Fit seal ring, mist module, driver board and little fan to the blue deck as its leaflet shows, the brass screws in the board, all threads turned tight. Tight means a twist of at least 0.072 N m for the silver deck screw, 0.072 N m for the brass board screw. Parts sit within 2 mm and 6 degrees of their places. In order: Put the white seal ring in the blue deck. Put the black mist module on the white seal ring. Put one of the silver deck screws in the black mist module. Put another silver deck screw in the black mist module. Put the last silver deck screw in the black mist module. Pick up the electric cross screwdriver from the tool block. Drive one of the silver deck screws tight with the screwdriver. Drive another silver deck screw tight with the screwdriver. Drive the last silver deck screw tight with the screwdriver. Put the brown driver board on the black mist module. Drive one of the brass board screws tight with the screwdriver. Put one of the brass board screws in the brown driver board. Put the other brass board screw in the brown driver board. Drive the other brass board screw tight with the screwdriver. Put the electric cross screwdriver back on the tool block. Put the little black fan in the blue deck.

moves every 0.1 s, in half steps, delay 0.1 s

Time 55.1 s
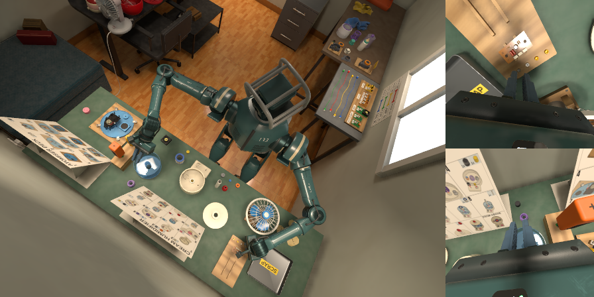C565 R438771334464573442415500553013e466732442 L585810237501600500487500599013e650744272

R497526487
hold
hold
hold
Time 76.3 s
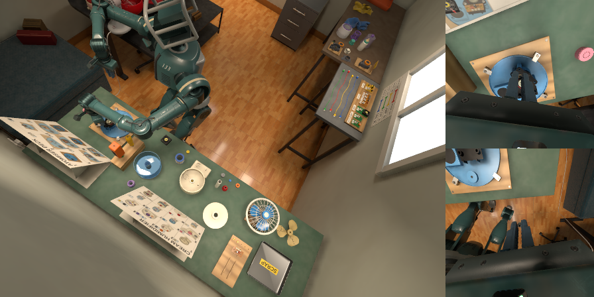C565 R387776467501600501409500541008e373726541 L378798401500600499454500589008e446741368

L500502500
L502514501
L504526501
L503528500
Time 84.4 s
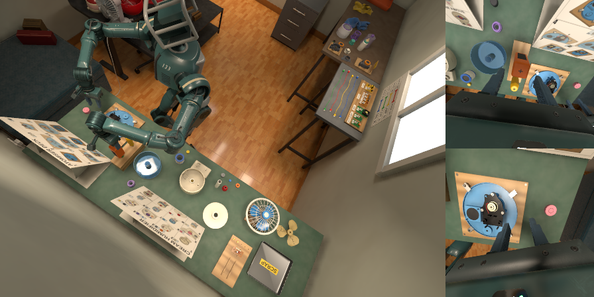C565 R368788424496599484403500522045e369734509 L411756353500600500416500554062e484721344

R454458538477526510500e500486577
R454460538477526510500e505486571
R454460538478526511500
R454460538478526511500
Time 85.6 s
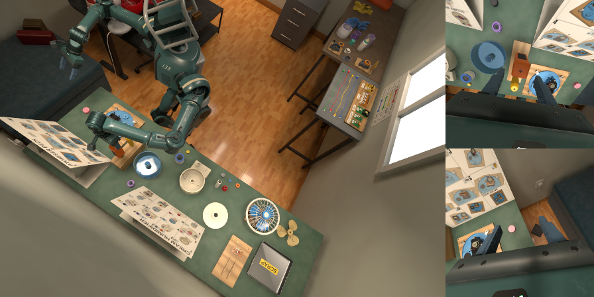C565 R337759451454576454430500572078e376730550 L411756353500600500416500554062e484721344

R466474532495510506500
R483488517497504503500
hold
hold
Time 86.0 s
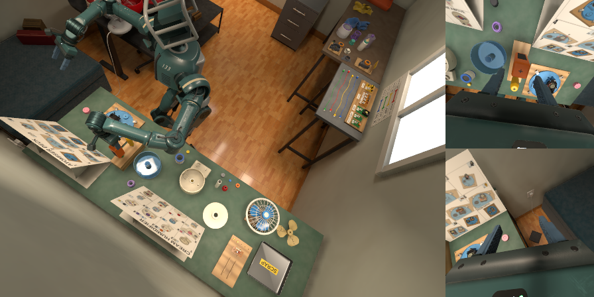C565 R329753458446571455436500577078e379729555 L411756353500600500416500554062e484721344

R500502500
hold
hold
L499520502
L499542504
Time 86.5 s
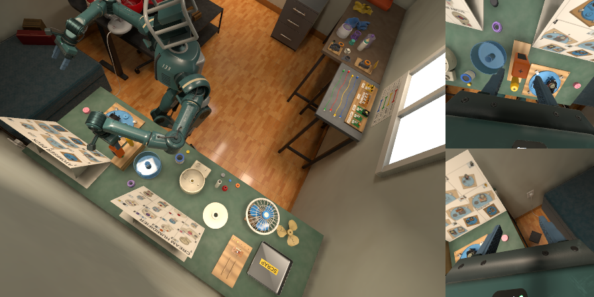C565 R329753458446571455436500577078e379729555 L411757353500600500416500554062e484721344

L499554504498500499500
L499552502
L500552500
L500550500
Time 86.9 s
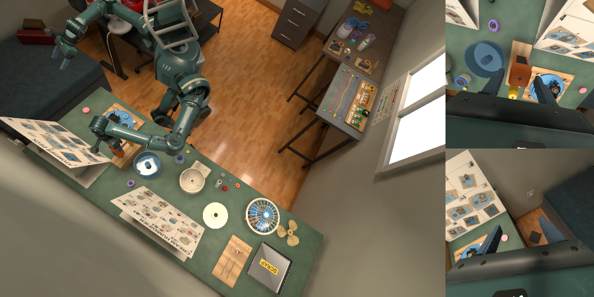C565 R329753458446571455436500577078e379729555 L410768353501600499416501554062e484725343

L502548501
L500540500
L500524500
L500508500
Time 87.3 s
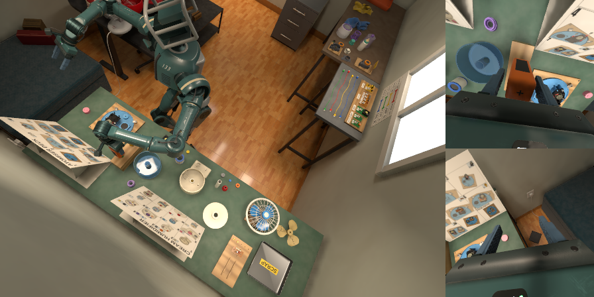C565 R329753458446571455436500577078e379729555 L411777353501600499416501554062e485729343

hold
L500500500500500500460
L500500500500500500460
L500500500500500500460
L500500500500500500460
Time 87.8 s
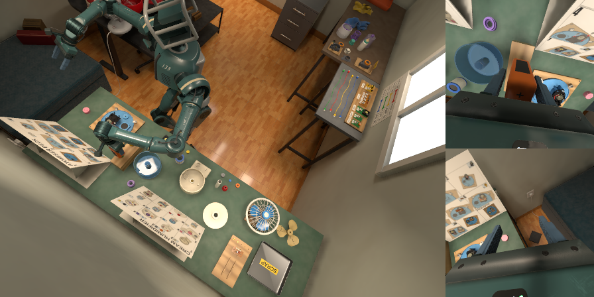C565 R329753458446571455436500577078e379729555 L411777353500600499416501554053e485730343

L500500500500500500460
L500500500500500500490
L500500500500500500490
L500500500500500500490
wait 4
L500474500
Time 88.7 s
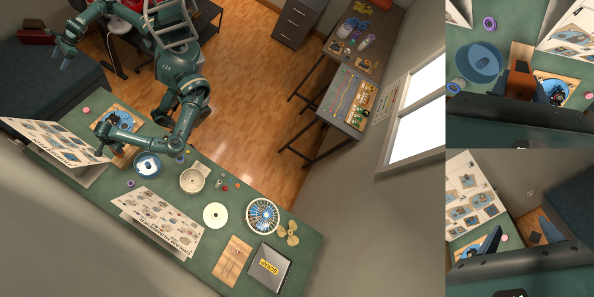C565 R329753458446571455436500577078e379729555 L411777353500600499416501554042e485730343

L500448500
L499428502
L499424502e493462505
L497422500
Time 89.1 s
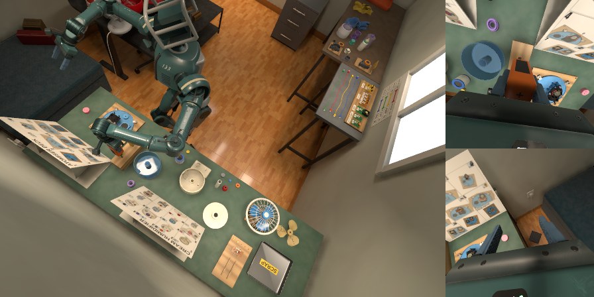C565 R329753458446571455436500577078e379729555 L411769353501600499416501554042e484726343

L495428506
R500500500 L476448532
L458470561
L451488586
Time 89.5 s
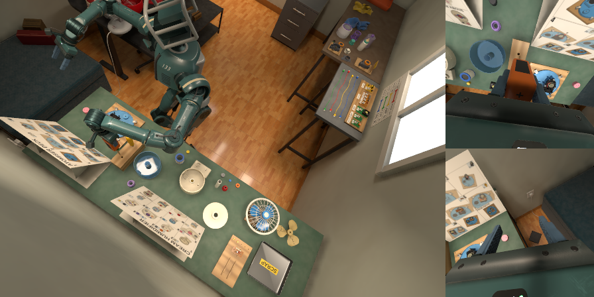C565 R329753458446571455436500577078e379729555 L409755356500600499416501554042e481720345

L455496597
L463498604
L472496605
L475494608
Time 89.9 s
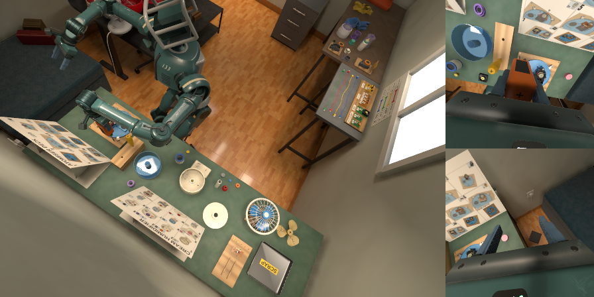C565 R329753458446571455436500577078e379729555 L399753376500600499416501554042e467718351

L476496609
L477504605
L478514595
L485526560
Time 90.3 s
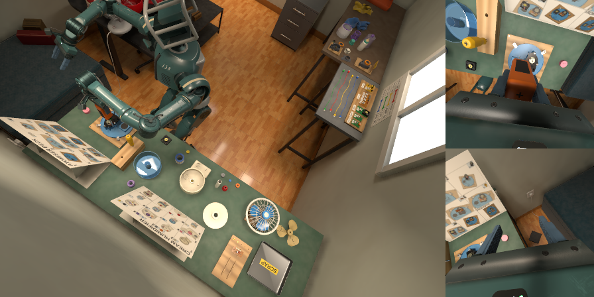C565 R329753458446571455436500577078e379729555 L394753399500600498416501554042e456716360

L493534528
L499524507502500501500
hold
L500498500
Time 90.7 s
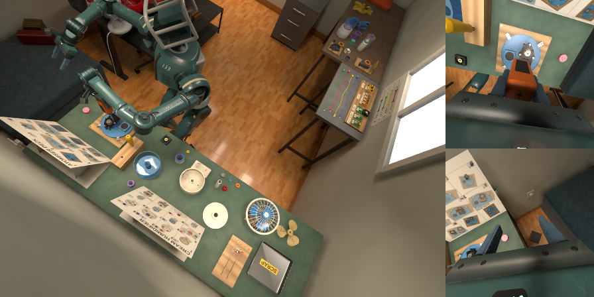C565 R329753458446571455436500577078e379729555 L392759408500600499416501554042e451718363

hold
L500500500
L498510499
L498520499
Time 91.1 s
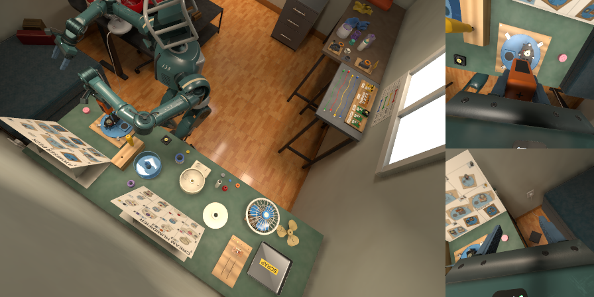C565 R329753458446571455436500577078e379729555 L391760408500600499416500554042e451718363

L500522497
L501516498
L500512500
L500512500
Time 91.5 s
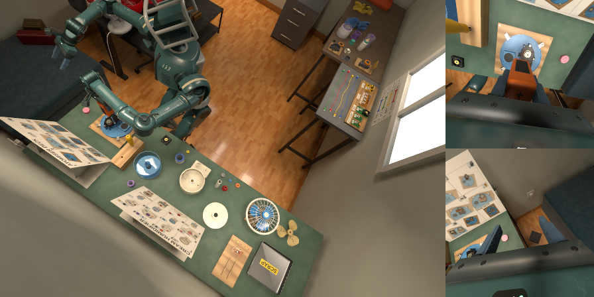C565 R329753458446571455436500577078e379729555 L391764407500600499416500554042e451721363

L498512499
hold
L498514499
hold
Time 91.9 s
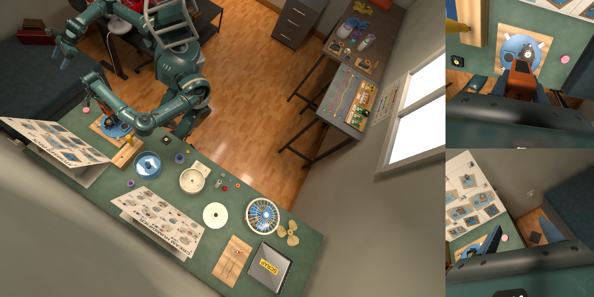C565 R329753458446571455436500577078e379729555 L391764407500600499416500554042e451721363

hold
hold
hold
hold
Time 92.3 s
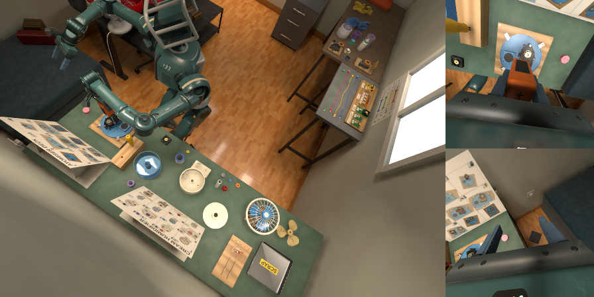C565 R329753458446571455436500577078e379729555 L391764407500600499416500554042e451721363

L500514500500500500500
hold
hold
hold
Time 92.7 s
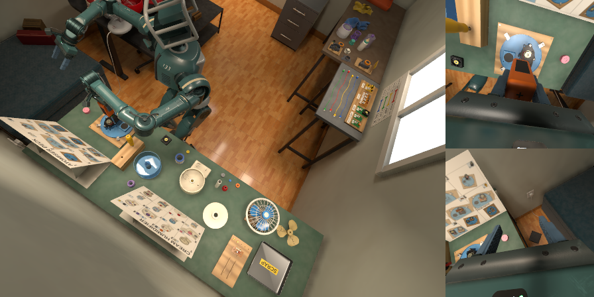C565 R329753458446571455436500577078e379729555 L391765407500600499416500554042e451721363

hold
hold
hold
hold
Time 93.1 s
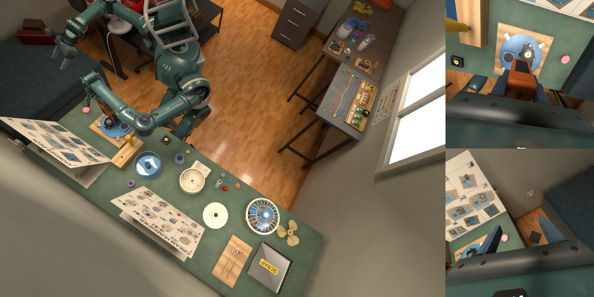C565 R329753458446571455436500577078e379729555 L391765407500600499416500554042e451721363

L498512499
hold
hold
L500512500
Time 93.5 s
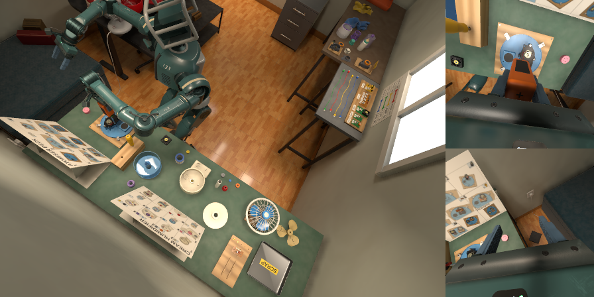C565 R329753458446571455436500577078e379729555 L391765407500600499416501554042e451721363

hold
hold
hold
hold
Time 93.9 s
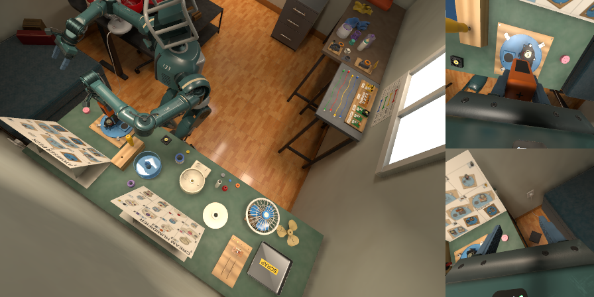C565 R329753458446571455436500577078e379729555 L391765407500600499416501554042e451721363

hold
hold
hold
hold
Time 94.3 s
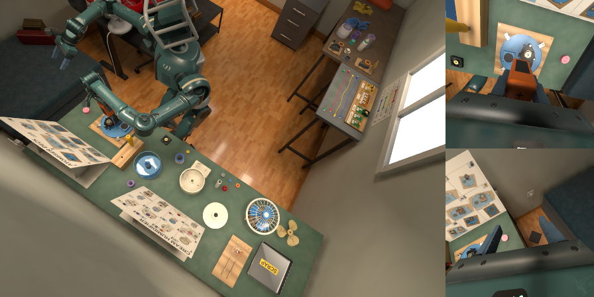C565 R329753458446571455436500577078e379729555 L391765407500600499416501554042e451721363

hold
hold
L498512499
hold
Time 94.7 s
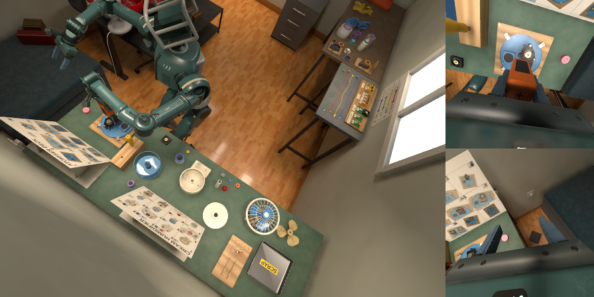C565 R329753458446571455436500577078e379729555 L391765407500600499416501554042e451721363

hold
hold
hold
hold
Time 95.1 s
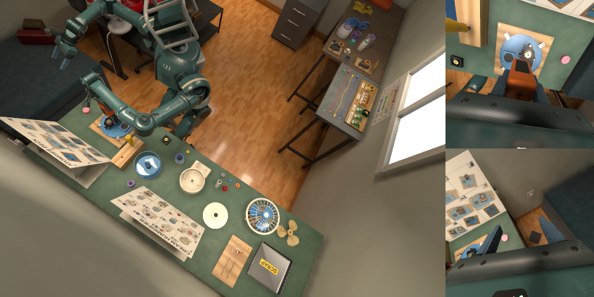C565 R329753458446571455436500577078e379729555 L391765407500600499416501554042e451721363

hold
hold
hold
L500512500
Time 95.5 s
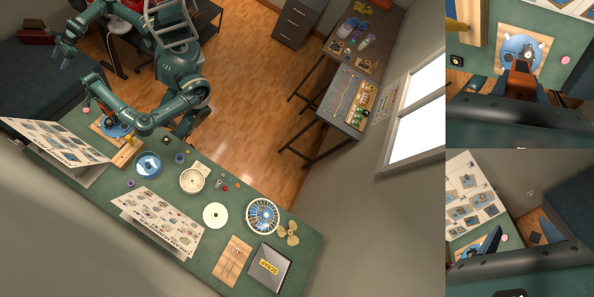C565 R329753458446571455436500577078e379729555 L391765407500600499415501553042e451721363

hold
hold
hold
L500510500500502500500
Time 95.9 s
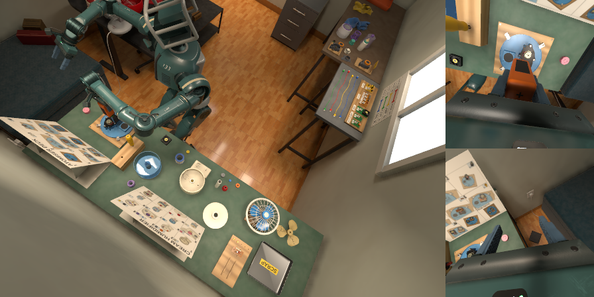C565 R329753458446571455436500577078e379729555 L391765407500600499415500552042e451721363

L500506500500498500500
L500504500500496500500
L500500500500494500500
L500486500500494500500
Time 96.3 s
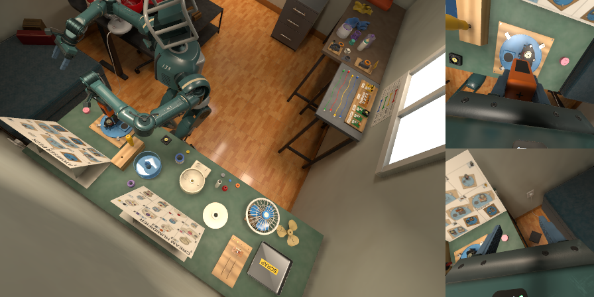C565 R329753458446571455436500577078e379729555 L391765407500600499414501550042e451721363

L498472499
L485460496500500500500
L471462492500504500500
L451470481500508500500
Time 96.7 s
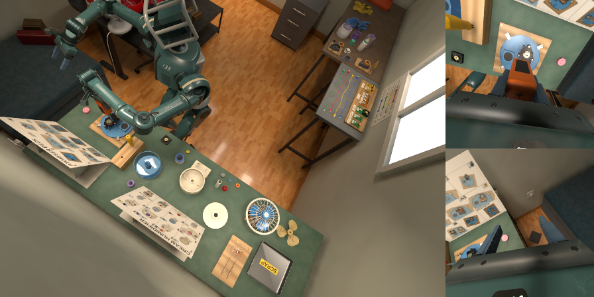C565 R329753458446571455436500577078e379729555 L389760407500600499413501549042e451719364

L439482471500510500500
L452500474499508502500
L474514484
L492512494499502502500
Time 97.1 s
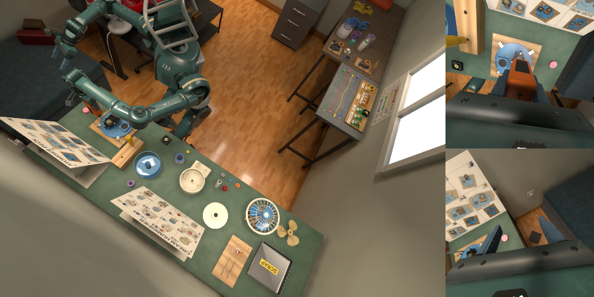C565 R329753458446571455436500577078e379729555 L379758402500600499416501554042e446717369

L498504499
hold
hold
L502510501
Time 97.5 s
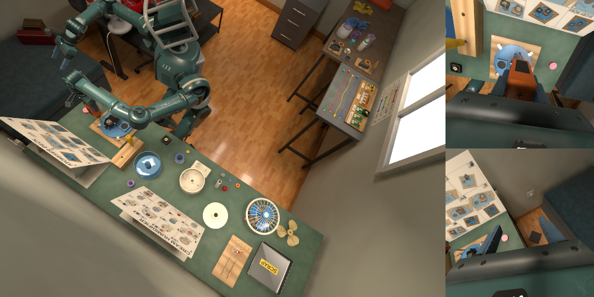C565 R329753458446571455436500577078e379729555 L379759402500600499416501555042e445718369

L503522503
L503524503
L502516501
L500512500
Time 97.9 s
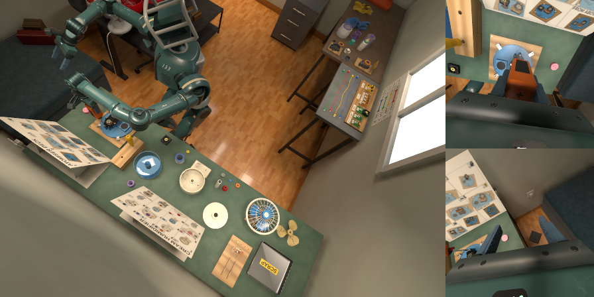C565 R329753458446571455436500577078e379729555 L379763402500600498416501555042e446720369

L500512500
L500510500
L500514500
hold
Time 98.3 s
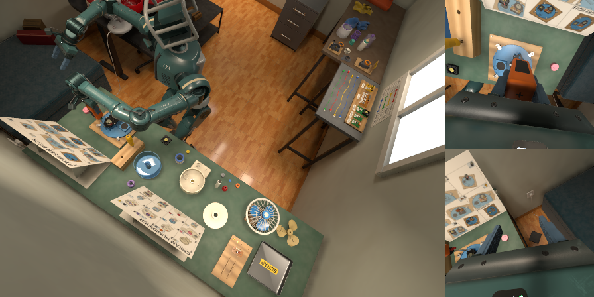C565 R329753458446571455436500577078e379729555 L379764402500600498416501554042e446721369

hold
hold
hold
hold
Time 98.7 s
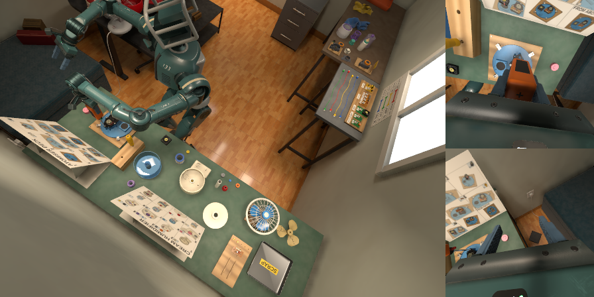C565 R329753458446571455436500577078e379729555 L379764402500600498416501554042e446721369

hold
hold
L500514500
hold
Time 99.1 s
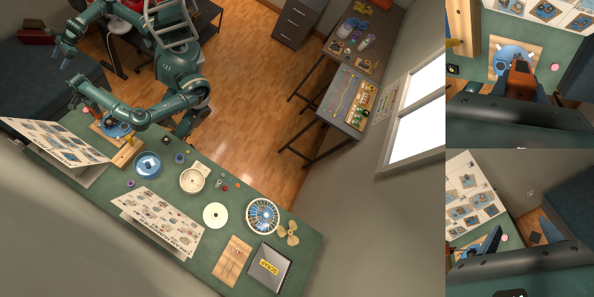C565 R329753458446571455436500577078e379729555 L379765402500600498416501554042e446721369

hold
hold
hold
hold
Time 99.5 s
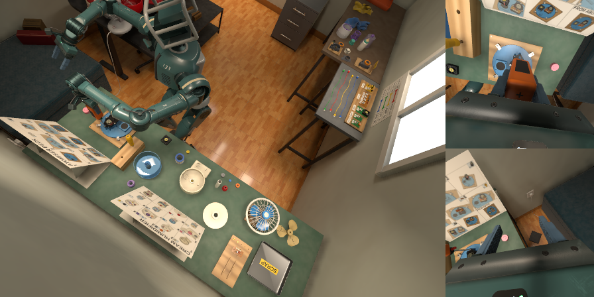C565 R329753458446571455436500577078e379729555 L379765402500600498416501554042e446721369

hold
hold
hold
hold
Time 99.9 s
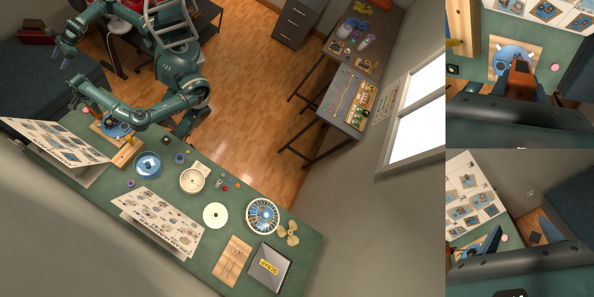C565 R329753458446571455436500577078e379729555 L379765402500600498416501554042e446721369

hold
L500512500
hold
hold
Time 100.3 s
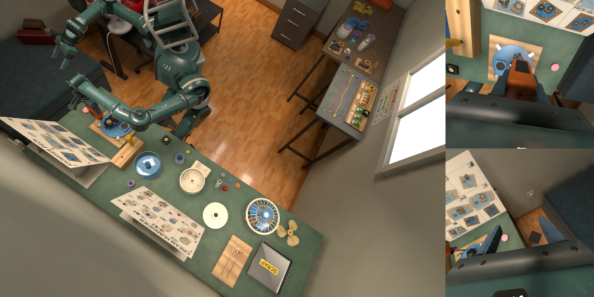C565 R329753458446571455436500577078e379729555 L379765402500600498416501554042e446721369

hold
L500512500
hold
hold
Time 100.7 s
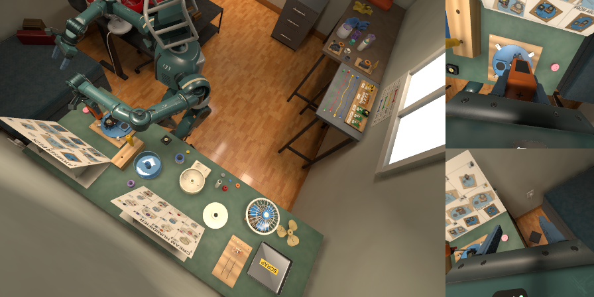C565 R329753458446571455436500577078e379729555 L379765402500600498416501554042e446721368

hold
hold
L500512500
hold
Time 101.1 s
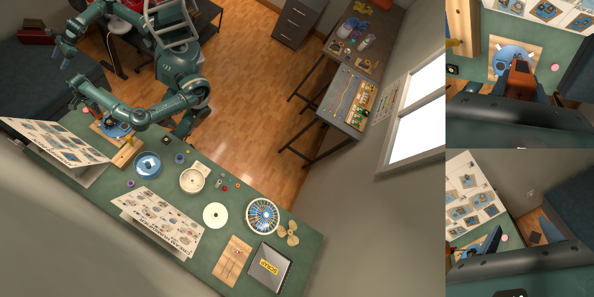C565 R329753458446571455436500577078e379729555 L379765402500600498416501554042e446721368

hold
hold
hold
hold
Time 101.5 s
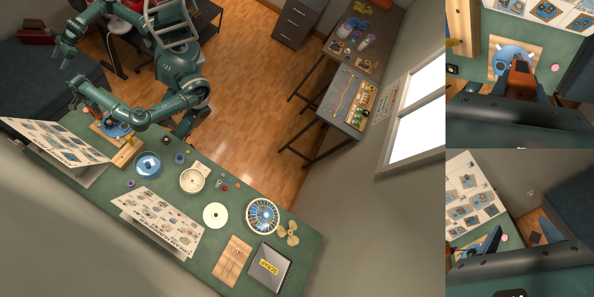C565 R329753458446571455436500577078e379729555 L379765402500600498416501554042e446721368

hold
hold
L500512500
hold
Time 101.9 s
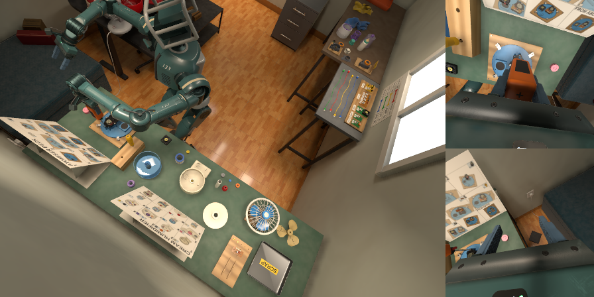C565 R329753458446571455436500577078e379729555 L379765402500600499415500553042e446721368

hold
hold
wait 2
L500510500500502500500
L500506500500498500500
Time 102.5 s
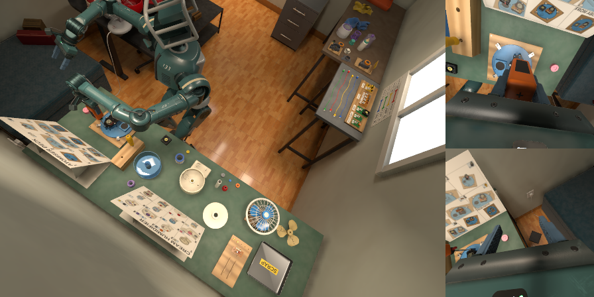C565 R329753458446571455436500577078e379729555 L379765402500600499415500553042e446721368

L500504500500494500500
L500498500500492500500
L500486500
L500470503
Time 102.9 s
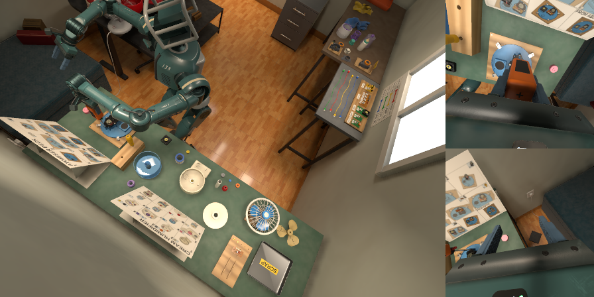C565 R329753458446571455436500577078e379729555 L379765402500600498413500549042e446721368

L500458513
L501458527500502500500
L500470551500508500500
L499486568500510500500
